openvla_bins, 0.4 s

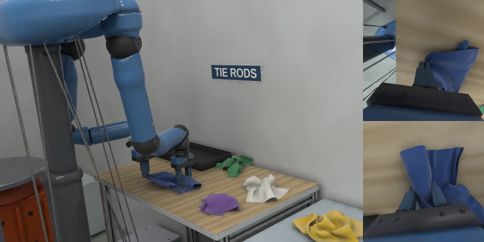R 13 269 1877, 9 97 22, -79 20 -57, 38. L -160 239 1888, 9 97 22, 79 -20 58, 2. Base. Camera 1544, -9 -97 -22

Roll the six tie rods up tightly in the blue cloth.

128 128 128 128 128 128 92 127 135 128 128 128 128 10 128 128 128
